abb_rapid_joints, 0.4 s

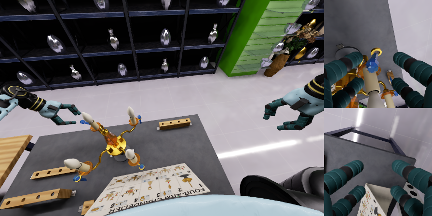R joints 78 117 -63 124 -76 100 -6, 276 -469 400, 0 0 -100, -96 -27 0, 33, tips 18 -25 131, 19 24 131, -19 24 131, -19 -24 131. L joints 69 58 -71 56 -71 84 -27, 545 396 248, 6 -47 -88, 93 -29 22, 35, tips 18 26 131, 19 -26 131, -19 -26 131, -19 26 131. Torso joints 820. Base. Head -10 50. Camera 130 -14 736, 63 -11 -77, -17 -98 0
T_ROB_R: MoveAbsJ [77.9,116.9,-63.2,124.2,-76.5,99.8,-6.1], vmax, fine, tool0;
T_ROB_R: g_MoveTo 32.6;
T_ROB_R: Set_thumb [18.4,-24.6,130.9];
T_ROB_R: Set_index [18.6,24.2,130.9];
T_ROB_R: Set_middle [-18.6,24.1,131.0];
T_ROB_R: Set_ring [-18.6,-24.5,131.3];
T_ROB_L: MoveAbsJ [68.6,57.9,-70.6,55.6,-71.1,83.6,-26.9], vmax, fine, tool0;
T_ROB_L: g_MoveTo 35.1;
T_ROB_L: Set_thumb [18.5,25.6,131.3];
T_ROB_L: Set_index [18.6,-25.7,131.2];
T_ROB_L: Set_middle [-18.6,-26.3,131.1];
T_ROB_L: Set_ring [-18.6,25.8,130.9];
Set_torso [820.2];
Set_base [0.0,0.0,0.0];
Set_head [-10.0,50.1];

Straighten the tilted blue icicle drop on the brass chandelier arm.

T_ROB_R: MoveAbsJ [77.8,116.7,-63.2,124.1,-76.6,99.8,-6.1], vmax, fine, tool0;
T_ROB_R: g_MoveTo 33.2;
T_ROB_R: Set_thumb [18.1,-24.7,131.1];
T_ROB_R: Set_index [18.6,25.2,130.7];
T_ROB_R: Set_middle [-18.6,24.2,131.1];
T_ROB_R: Set_ring [-18.6,-24.4,131.3];
T_ROB_L: MoveAbsJ [61.8,62.8,-69.5,63.8,-68.7,73.1,-27.6], vmax, fine, tool0;
T_ROB_L: g_MoveTo 33.0;
T_ROB_L: Set_thumb [18.5,24.6,131.3];
T_ROB_L: Set_index [18.6,-24.7,131.2];
T_ROB_L: Set_middle [-18.6,-24.1,131.0];
T_ROB_L: Set_ring [-18.6,24.8,130.9];
